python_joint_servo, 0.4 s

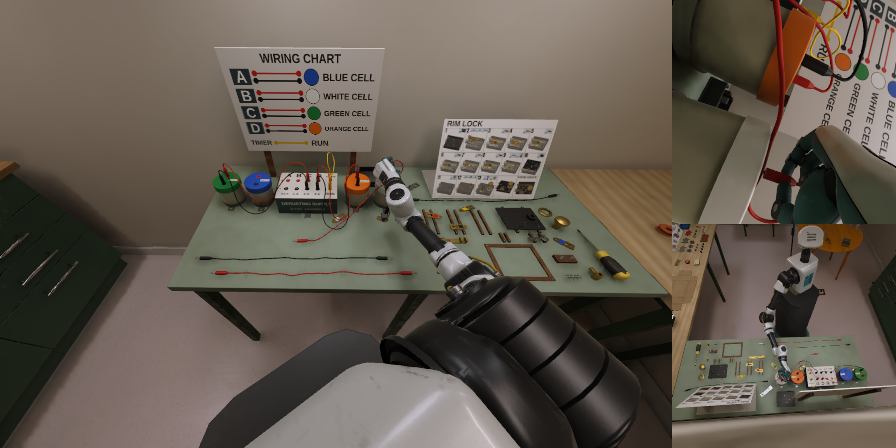R joints 5 41 70 -74 -17 41, 537 -597 148, 41 -89 -19, 91 38 17, 0, tips 17 36 105, 19 56 107, 6 44 63, -10 42 56, -22 42 51. Torso joints 409. Base. Head -32 50. Camera 60 -47 657, 54 -34 -77, -54 -84 0
arm.servo_j([0.094, 0.716, 1.218, -1.283, -0.303, 0.721])
arm.gripper.move(0.000)
arm.move_thumb(0.017, 0.036, 0.105)
arm.move_index(0.019, 0.056, 0.107)
arm.move_middle(0.006, 0.044, 0.063)
arm.move_ring(-0.010, 0.042, 0.056)
arm.move_little(-0.022, 0.042, 0.051)
torso.move(0.409)
base.move(0.000, 0.000, 0.000)
head.move(-0.565, 0.871)

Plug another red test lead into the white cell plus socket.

arm.servo_j([0.096, 0.715, 1.206, -1.316, -0.299, 0.755])
arm.gripper.move(0.001)
arm.move_thumb(0.020, 0.051, 0.097)
arm.move_index(0.022, 0.041, 0.098)
arm.move_middle(0.006, 0.045, 0.063)
arm.move_ring(-0.011, 0.042, 0.056)
arm.move_little(-0.021, 0.041, 0.052)
